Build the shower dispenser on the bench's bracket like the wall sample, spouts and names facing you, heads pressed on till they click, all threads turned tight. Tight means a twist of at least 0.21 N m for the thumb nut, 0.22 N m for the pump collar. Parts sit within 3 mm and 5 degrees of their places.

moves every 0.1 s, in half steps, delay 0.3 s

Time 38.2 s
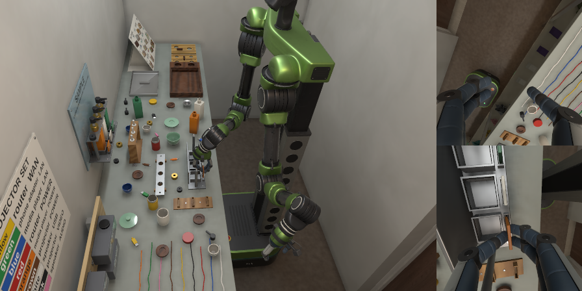C544 R499807517510600500599490510000t500492644i512507646m488507646e546769595 L567770387500600500415500448059t500539645i512462647m488462647e570764466

R501524503
hold
hold
hold
hold
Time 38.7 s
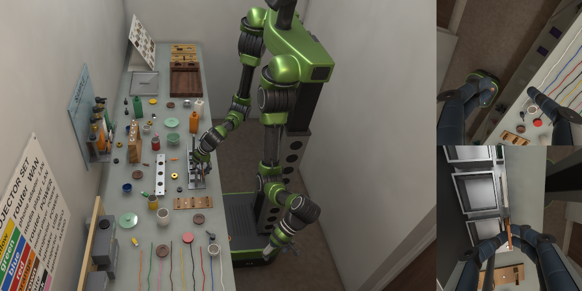C544 R499812517512599500599488510000t500492644i512507646m488507646e547769596 L567770387500600500415500448059t500539645i512462647m488462647e570764466

Rt500514493i500487494m500486494
Rt500499500i500499500m500499500
Rt500499500i500501500m500501500
Rt500498500i500503500m500503500
Rt500497500i500504500m500504500
Rt500494500i500506499m500506499
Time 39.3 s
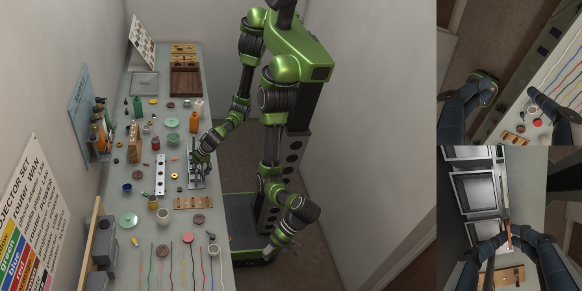C544 R499812517512599500599488510001t500490644i512508647m488508647e547769596 L567770387500600500415500448059t500539645i512462647m488462647e570764466

Rt500492501i500505500m500505500
Rt500491502
Rt500490502
Rt500490503
R497488501t500490503 L490498510499502502500t500505500i500495500m500495500
